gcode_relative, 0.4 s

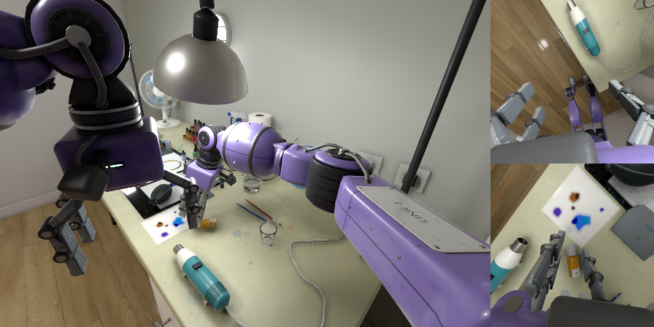R 787 -94 67, 7 29 -95, 79 -60 -13, 39. L 488 14 275, 0 0 -100, 0 -100 0, 128. Head -22 27. Camera 218 -34 513, 83 -33 -45, -37 -93 0

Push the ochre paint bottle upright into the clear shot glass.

T1 G91 G1 X1.8 Y9.0 Z-3.8 A-6.4 B0.8 C-0.2 S39.5
T2 G91 G1 X0.0 Y-0.1 Z0.0
